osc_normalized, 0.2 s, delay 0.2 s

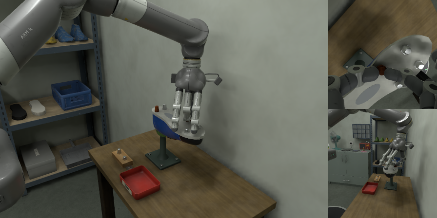R 691 -21 227, -13 -11 -99, -73 -66 17, 8, tips 0 -18 158, 30 97 175, 0 13 160, -30 99 174. Camera 128 -649 644, 54 73 -41, 81 -59 0

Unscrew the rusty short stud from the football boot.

[0.002, -0.001, 0.006, 0.002, 0.008, 0.617, 1.00, 0.000, 0.000, 0.000, 0.000, 0.000, 0.000, 0.000, 0.000, 0.000, 0.000, 0.000, 0.000]
